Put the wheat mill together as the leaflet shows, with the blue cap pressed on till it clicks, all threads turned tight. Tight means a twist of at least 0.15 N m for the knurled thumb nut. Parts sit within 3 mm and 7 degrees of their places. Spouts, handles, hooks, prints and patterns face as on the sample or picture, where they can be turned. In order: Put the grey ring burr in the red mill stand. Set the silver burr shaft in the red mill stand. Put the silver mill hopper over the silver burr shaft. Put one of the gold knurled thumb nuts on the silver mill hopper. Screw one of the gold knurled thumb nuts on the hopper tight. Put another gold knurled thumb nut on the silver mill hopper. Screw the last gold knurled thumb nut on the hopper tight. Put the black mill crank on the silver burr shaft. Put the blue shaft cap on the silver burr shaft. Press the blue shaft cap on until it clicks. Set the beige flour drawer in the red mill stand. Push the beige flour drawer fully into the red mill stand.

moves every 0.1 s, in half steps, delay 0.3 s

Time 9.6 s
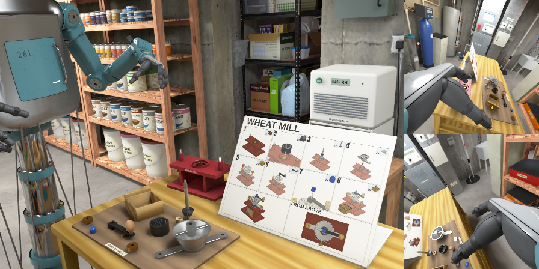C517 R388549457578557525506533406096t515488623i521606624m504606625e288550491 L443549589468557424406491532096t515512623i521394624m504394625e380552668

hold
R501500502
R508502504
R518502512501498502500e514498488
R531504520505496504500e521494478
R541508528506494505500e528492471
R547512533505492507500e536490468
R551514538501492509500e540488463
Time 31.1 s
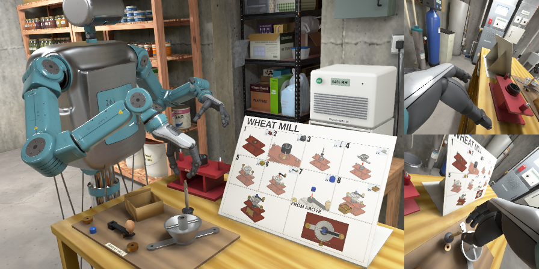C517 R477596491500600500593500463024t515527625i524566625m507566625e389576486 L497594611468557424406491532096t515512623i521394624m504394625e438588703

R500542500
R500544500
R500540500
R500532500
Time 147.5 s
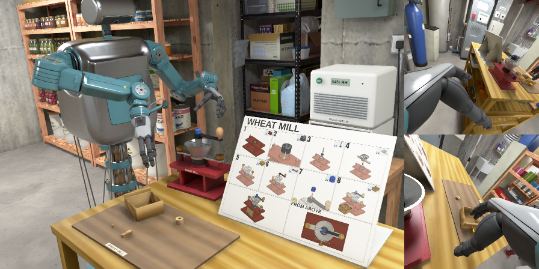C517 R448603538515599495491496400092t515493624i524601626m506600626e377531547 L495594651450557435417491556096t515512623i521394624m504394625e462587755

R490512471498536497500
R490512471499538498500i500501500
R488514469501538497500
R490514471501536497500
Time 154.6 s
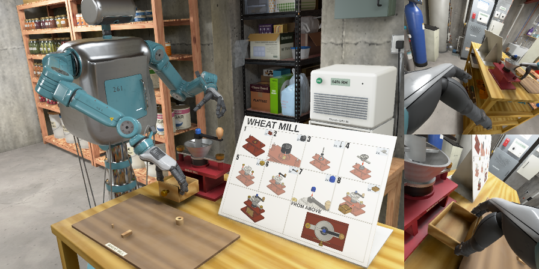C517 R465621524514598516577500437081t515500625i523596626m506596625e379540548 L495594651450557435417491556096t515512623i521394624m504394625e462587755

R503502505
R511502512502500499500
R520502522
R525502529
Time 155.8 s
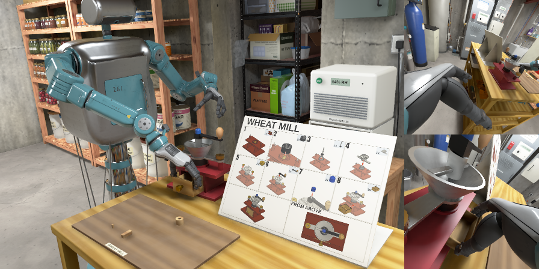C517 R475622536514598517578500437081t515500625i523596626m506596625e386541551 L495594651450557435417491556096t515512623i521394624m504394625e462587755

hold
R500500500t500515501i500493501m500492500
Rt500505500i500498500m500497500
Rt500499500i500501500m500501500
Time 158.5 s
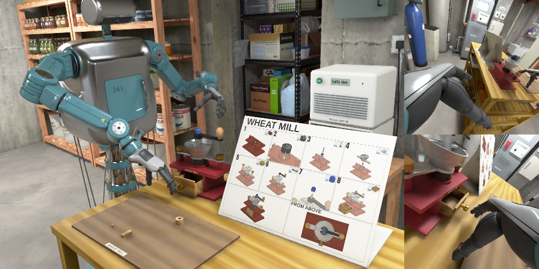C517 R456624534514598517578499437096t516492624i524603625m507603625e367540546 L495594651450557435417491556096t515512623i521394624m504394625e462587755

R521500527
R519500524i500499500
R516500520
R511500512
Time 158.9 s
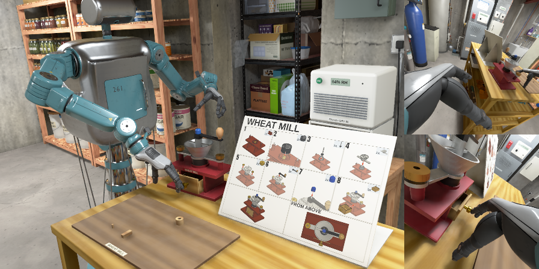C517 R460625539514598516578499437096t516492624i524603625m507603625e370542547 L495594651450557435417491556096t515512623i521394624m504394625e462587755

hold
hold
hold
R493500493i500501500
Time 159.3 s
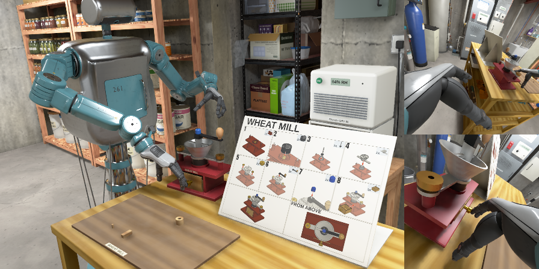C517 R462625541514598516578499437095t516492624i524602625m507603625e372543547 L495594651450557435417491556096t515512623i521394624m504394625e462587755

R487498485
R480484470e487476495
R474466459i500499500
R476440458
R476426465
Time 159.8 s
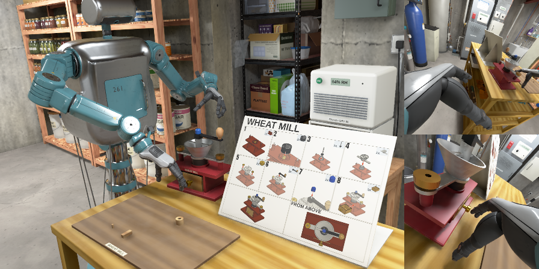C517 R460624540514598517578499437096t516492624i524603625m507603625e370541546 L495594651450557435417491556096t515512623i521394624m504394625e462587755

R480422475
R483432485
R487452492
R489470495
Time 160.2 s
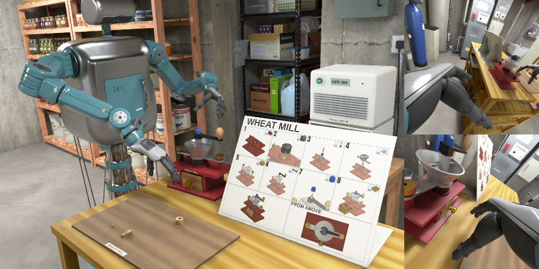C517 R455611532514598516578499437095t516492624i524602625m507603625e363532545 L495594651450557435417491556096t515512623i521394624m504394625e462587755

R494486499
hold
hold
hold
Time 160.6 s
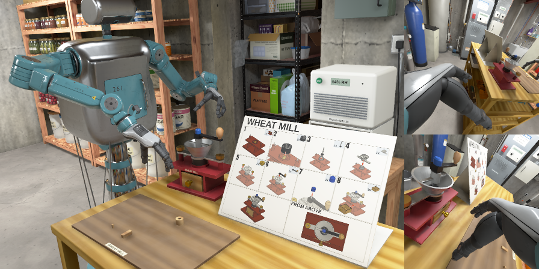C517 R453602530514598516578499437095t516492624i524602625m507603625e359528545 L495594651450557435417491556096t515512623i521394624m504394625e462587755

hold
hold
hold
hold
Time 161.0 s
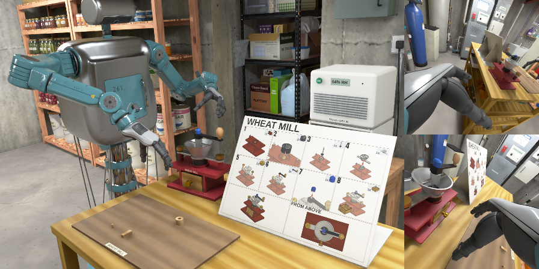C517 R453602530514598516578499437095t516492624i524602625m507603625e359528545 L495594651450557435417491556096t515512623i521394624m504394625e462587755

hold
hold
hold
hold
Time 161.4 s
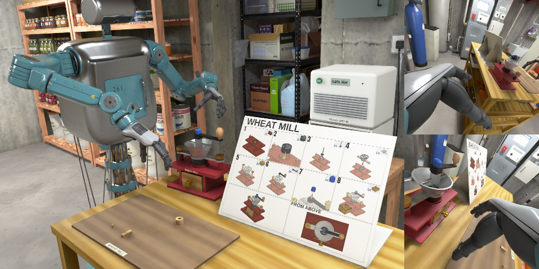C517 R453602530514598516578499437095t516492624i524602625m507603625e359528545 L495594651450557435417491556096t515512623i521394624m504394625e462587755

done
